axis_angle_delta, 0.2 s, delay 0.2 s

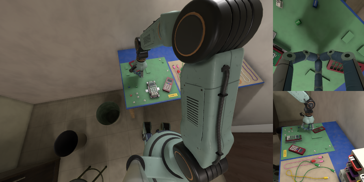R 437 213 31, -8 6 -100, 93 36 -5, 7, tips 0 -12 132, 11 6 133, -9 5 133. Base. Camera 35 213 619, 41 2 -91, 5 -100 0

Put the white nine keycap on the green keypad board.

position: -7.1 -6.6 0.8; rotation: 0.00 0.10 0.99 42.0; gripper: 0.0; thumb: 0.0 0.4 -0.2; index: -0.7 -0.3 -0.5; middle: 0.6 -0.4 -0.4
base: 0.0 0.0 0.0
